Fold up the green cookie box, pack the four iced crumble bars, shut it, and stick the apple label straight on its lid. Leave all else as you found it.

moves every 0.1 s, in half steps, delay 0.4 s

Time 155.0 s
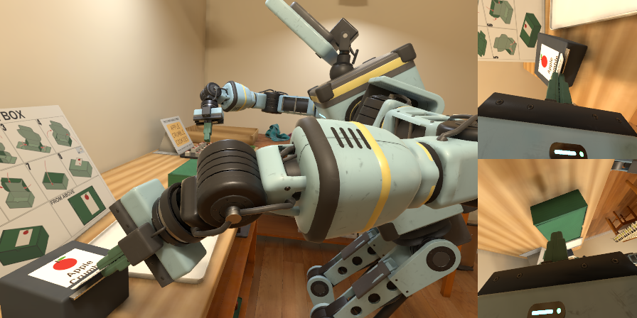C513 R473549537502578437598486486000e539514608 L461561341427564525561577480000e576520343

L505480498
L511468496
L519444493e518508500
L523428493e518510500
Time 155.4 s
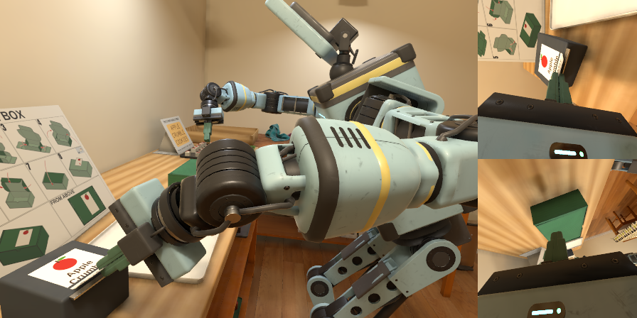C513 R473549537502578437598486486000e539514608 L461561341428564525561577479000e576520343

L516448494
hold
hold
hold
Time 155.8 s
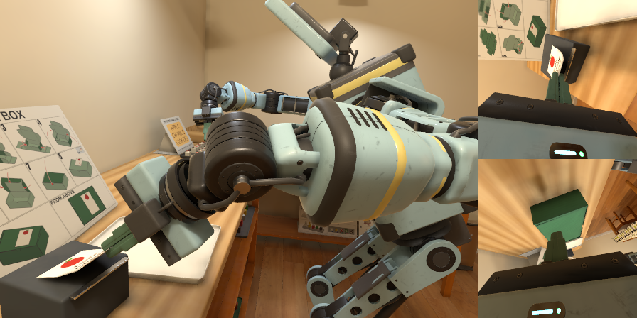C513 R473549537502578437598486486000e539514608 L463552340428564525561576480000e578520343

hold
hold
L511460510
L519426525
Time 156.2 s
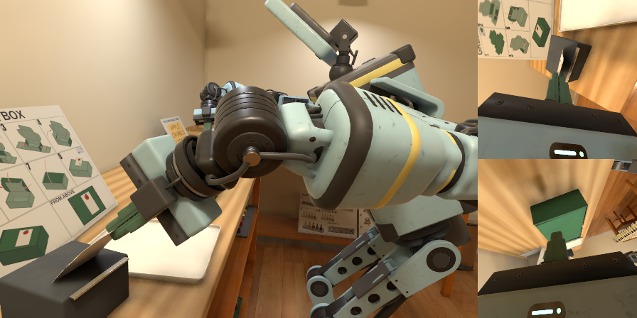C513 R473549537502578437598486486000e539514608 L465548340428564525561576480000e580521343

L519440559
L512478594
L505498608
L503502612500500500500e502502501
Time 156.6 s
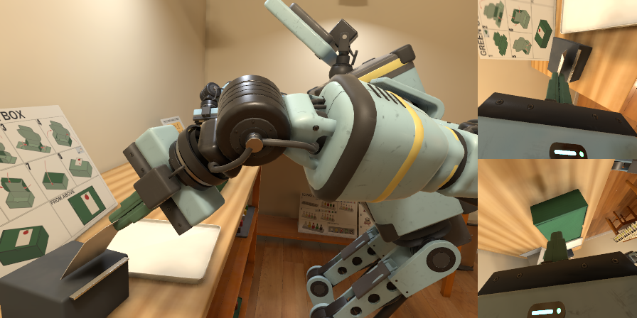C513 R473549537502578438598486486000e539514608 L466542341427564525561577480000e580521343

L505502613500498500500e496504500
L506504611500496500500
L504504610500496500500
L504504610500496500500
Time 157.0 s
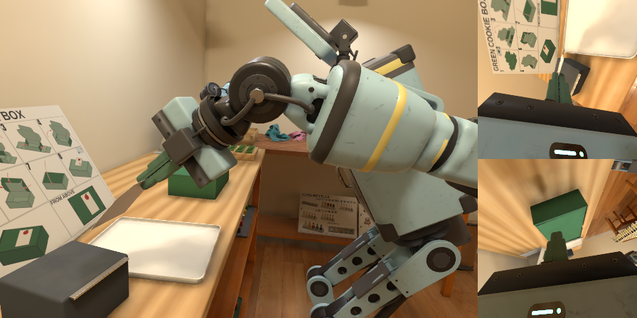C513 R473549537502578437598486486000e539514608 L468537361428564524561577480000e583520343

L503502612502496501500
L502504609502496501500
L502504609501496498500
L501502611501496498500
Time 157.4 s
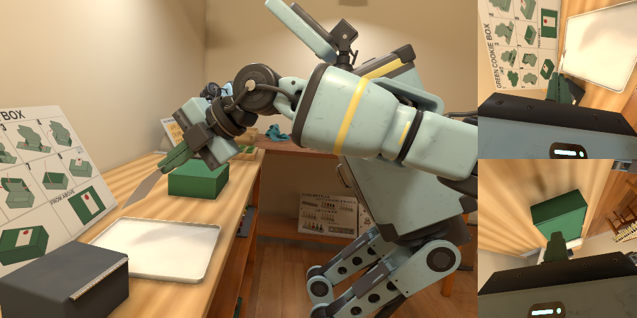C513 R473549537502578437598486486000e539514608 L470537385427564522561577481000e580519343

L499504610500496500500
Re498500499 L498504609500496500500e396472533
L497502611500496500500e391466544
L496500613500496500500e384468561
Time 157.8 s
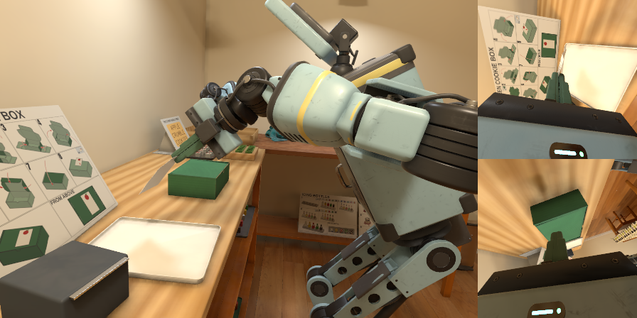C513 R473549537502578438598486486000e539514608 L470538408426564520562577483000e568515344

L502504614500496500500e387468571
L507504613502496501500
L510502611500496500500
L512502612500496500500
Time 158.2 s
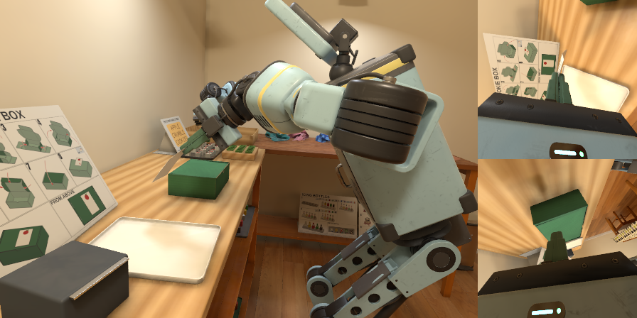C513 R473549537502578438598486486000e539514608 L470539432426564518562577485000e547510351

L510504611500496500500
L508504610500496500500e426482616
L508502610500496500500e439478622
L508502610500496500500
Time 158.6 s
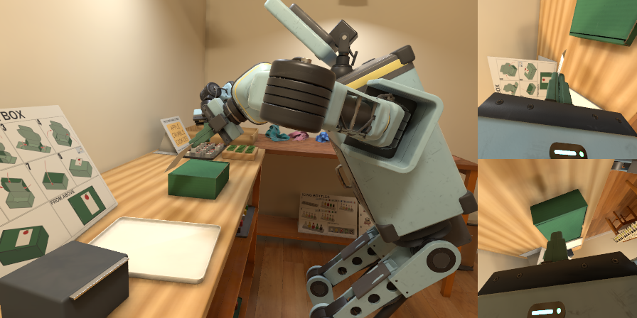C513 R473549537502578438598486486000e539515608 L472539457425564516563577487000e523503368

L507504609500496500500
L505506608500496500500
L504522597e481506606
L505536579
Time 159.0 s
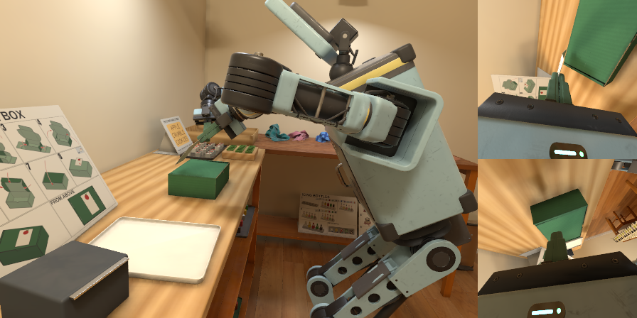C513 R473549537502578437598486486000e539514608 L474540480424564513563577489000e507499393

L503528546502500501500
hold
hold
hold
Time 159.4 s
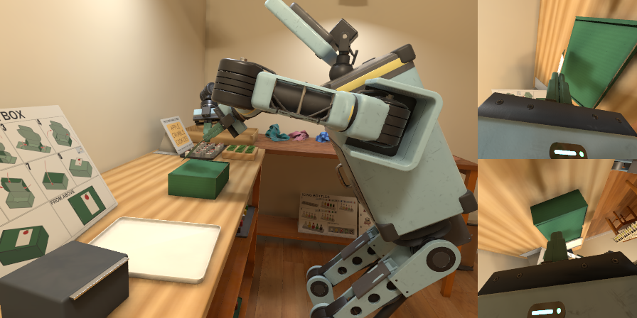C513 R473549537502578437598486486000e539514608 L475544502424564511564576490000e500500419

hold
L499500502
hold
L500500500
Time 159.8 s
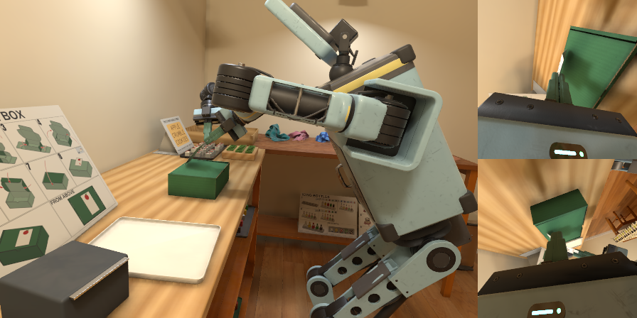C513 R473549537502578438598486486000e539514608 L475546506424564511563577491000e500502425

L500502500
L504512500
L508524502
L513526500
R500502496 L519526498
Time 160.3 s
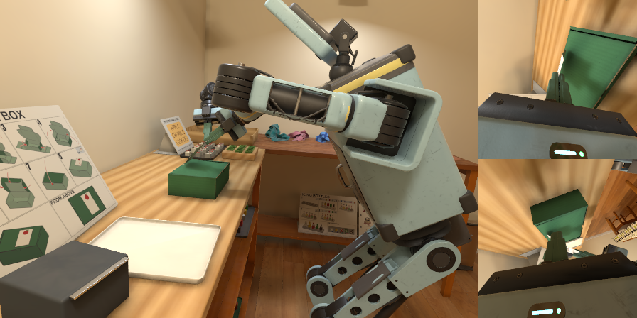C513 R473549537502578437598486486000e539515608 L475546506424564512563577491000e500502425

R495512473 L521526497
R489524448 L521530497
R486530436 L517532497
R486528436 L514534498
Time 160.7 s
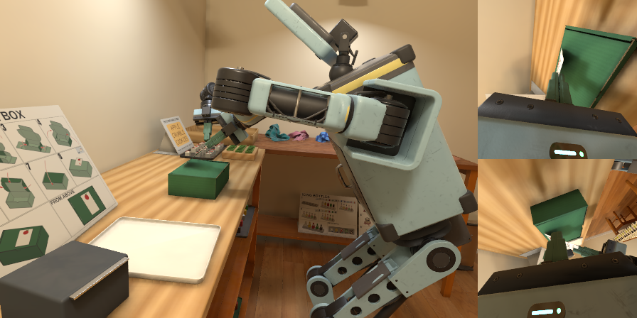C513 R473549537502578437598486486000e539515608 L477550506424564512563577491000e499504426

R488528437 L512532499
R488530437e472506461 L509530500e500510504
R488530437 L504526500
R488526441 L503520499
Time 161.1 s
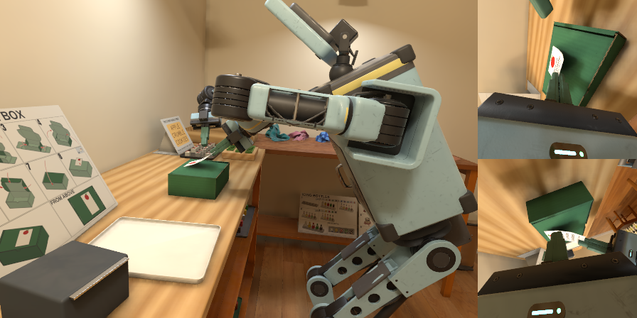C513 R471553528502578437598486486000e535516603 L481556505424564512563577491000e499508427

R493516464 L500512500
R497504488
hold
hold
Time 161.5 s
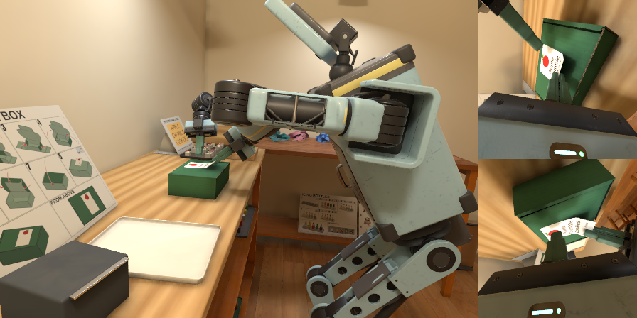C513 R468559515502578437598486486000e529518595 L483562505424564512563577491000e499510428

hold
R497518501
R497532501 L500502500499500497510
R500526500 L497500501499500497508
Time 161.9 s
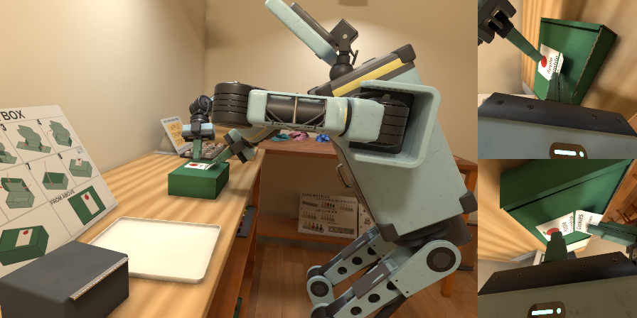C513 R467561510502578437598486486000e527519591 L483564505424564512563577491000e499511428

L496496500500500500505
R500514500 L493494501
L496494500
R500514500503500499500 L505496498
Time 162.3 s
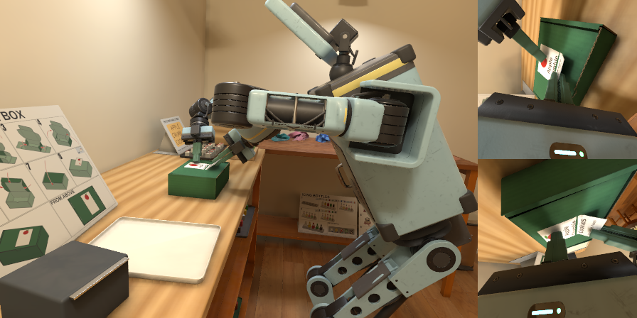C513 R467564510502578437598486486000e527521591 L483564505424564512563577491009e499511428

L520498496
L536496495
R500512500 L543490493
R494502504 L543458485
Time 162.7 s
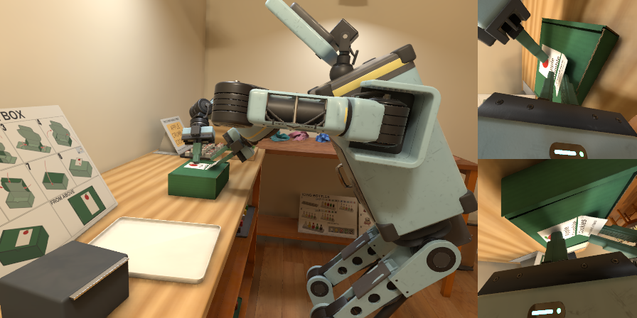C513 R467564510502577437598486486000e527521591 L482563505424564512563577491014e499511428

R496492505 L536424470499500497500e504450478
R520494485 L520426443498500490500
R551496462 L496450419497500483516
R546512468 L486468403495500478500
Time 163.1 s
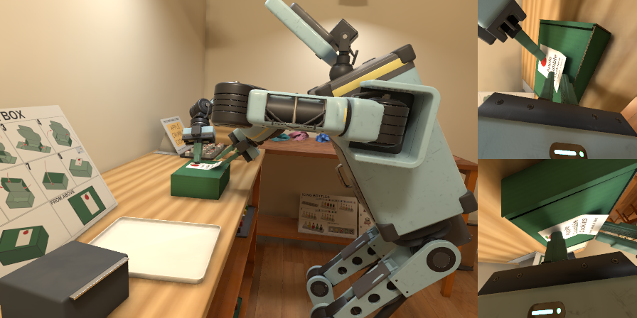C513 R468564509503577437598485487000e527521591 L487562504424563512563577491013e499511429

R522520486 L485470400496500476538
R507522499 L486472403496500476500
R504512502 L486472403496500476539e549486386
R502500501 L484472402496498476500
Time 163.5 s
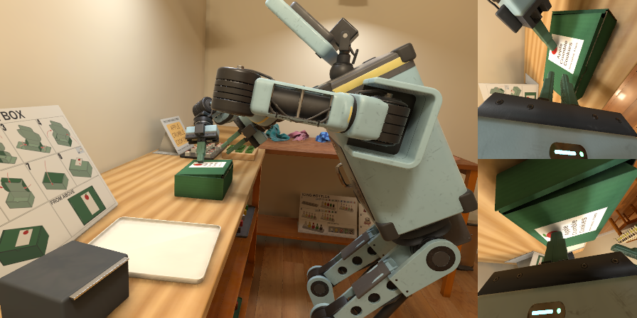C513 R473563506502578438598486486000e528520592 L491549493428568512568573490018e500503416

R509488500 L483470404496498476539
R533486496e508482515 L485470405496500476500
R556492493e518482528 L487474410498500477500
R549510494 L493482444498500486500
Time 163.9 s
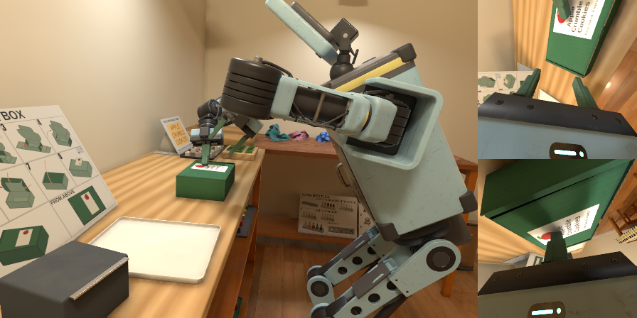C513 R475564504501578437598487486000e528521594 L488543472441580510579560487071e508501390

R523524498 L498494481
R506524501 L498502499
R500514500
hold
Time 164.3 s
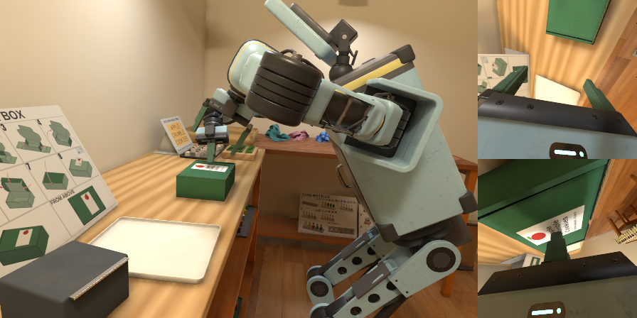C513 R482562503502578438598487486000e530518597 L485537452456590507589544486110e520501372

hold
hold
hold
hold
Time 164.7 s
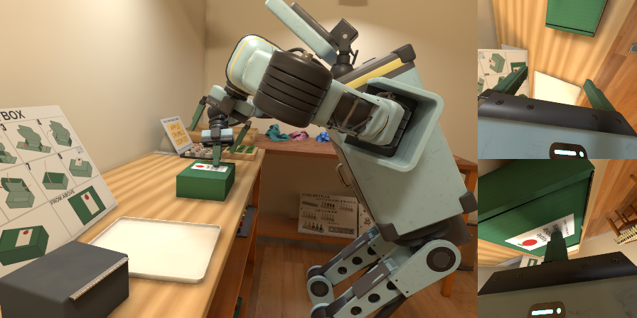C513 R485564503501578437598487486000e531519598 L485536449458590507589543486110e521501371

L497502501
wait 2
L497500501
hold
R500512500
R500502500
R500492500
R500484500
R504480500
R523488493500498500500
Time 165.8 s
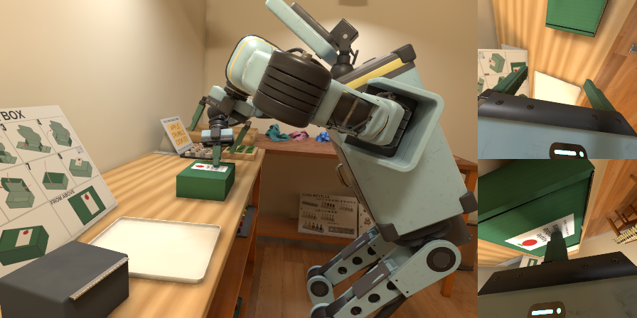C513 R485564503501578437598487486000e531519598 L484536449458590507589543486110e521501371

R538498485500494500500
R532510488
R518520495
R504522500
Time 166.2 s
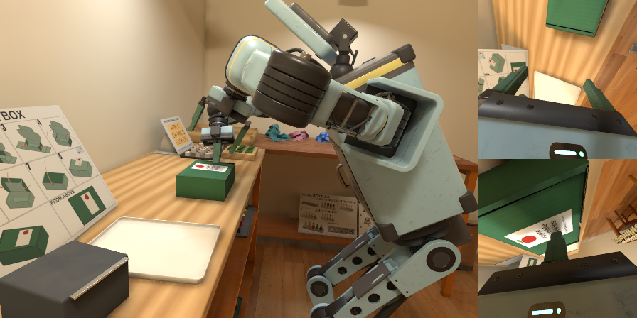C513 R485562503502578438598486486000e531518598 L484536449458590507589543486110e521501371

R500518500
R500512500
hold
hold
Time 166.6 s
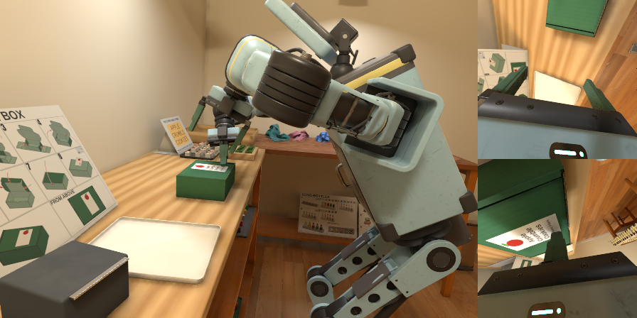C513 R491563500503578438598486488000e531518599 L484536449458590507589543486110e521501371

R500500500
R500490500
R501482498
R494480499
R461488504
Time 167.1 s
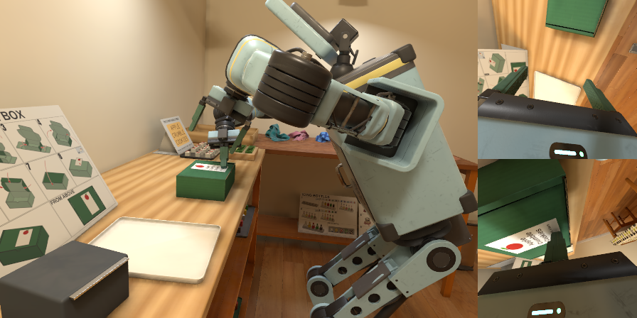C513 R491565501503578437598487488000e532519599 L484536449458590507589543486110e521501371

R432498508e483500475
R444512507
R474520503
R496522500
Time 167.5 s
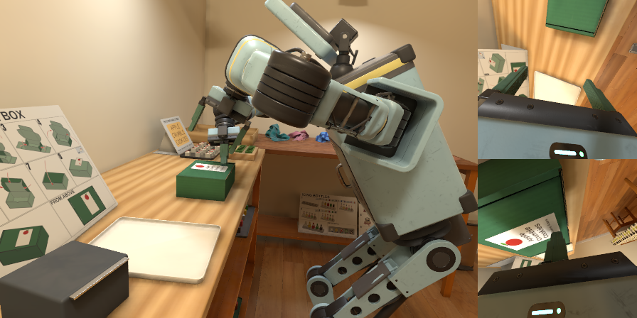C513 R491562500504578438598486488000e531518599 L484536449458590507589543486110e521501371

R500518500
R500514500
hold
hold
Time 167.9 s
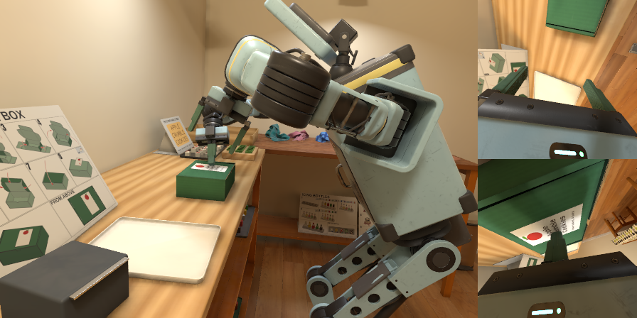C513 R481563502504578438598486489000e528519594 L484536449458591507589542486110e521501371

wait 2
R500502500
R500486500
R500468500
R502450501
R501430507
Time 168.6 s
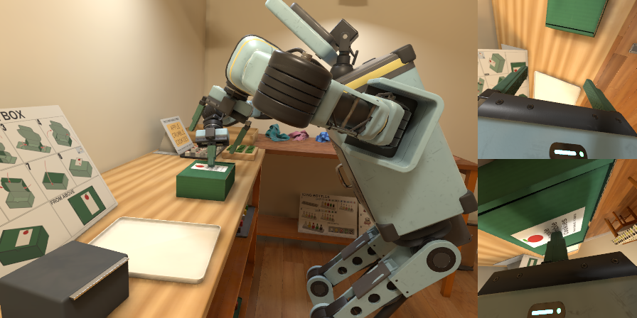C513 R481564502503578437598487489000e529520595 L484536449458590507589543486110e521501371

R502418519500500500516
R504432548
R508454577500500500540e536478550
R511466591498500499534e543482555
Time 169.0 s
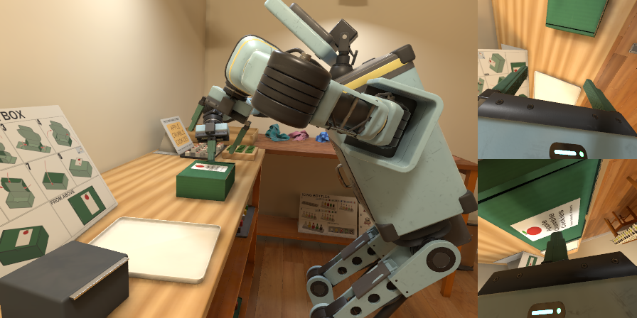C513 R481558502504578438598486488000e528517595 L484536449458591507589543486110e521501371

R510468593499500497540e543488551
R510470593501500498536
R510470593500500500540
R510470593500500500539
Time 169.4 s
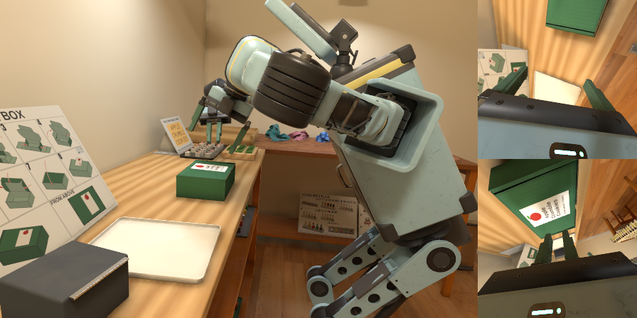C513 R482544511503578438598487488028e533511601 L484536449458590507589543486110e521501371

R510472587
R506482554
hold
hold
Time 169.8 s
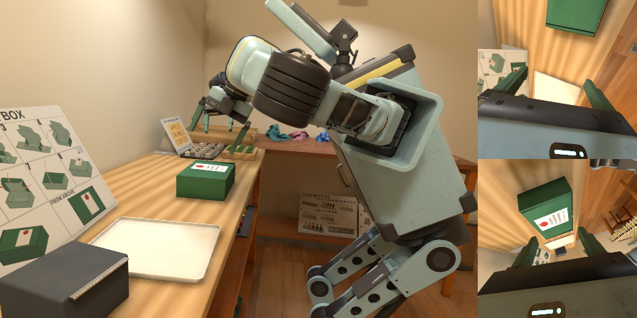C513 R484537531503578438598486488085e543509611 L484536449458591507589543486110e521501371

hold
hold
hold
hold
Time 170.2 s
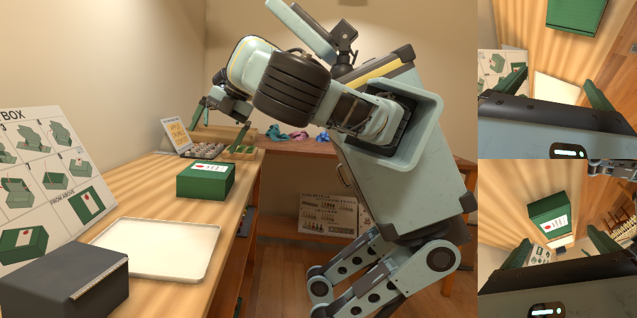C513 R486533544503578437598486488110e548509616 L484536449458590507589543486110e521501371

hold
hold
hold
hold
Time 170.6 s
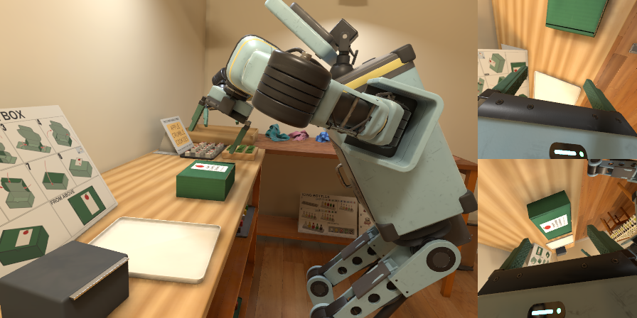C513 R486534543503578438598486488110e548509616 L484536449458590507589543486110e521501371

hold
hold
hold
hold
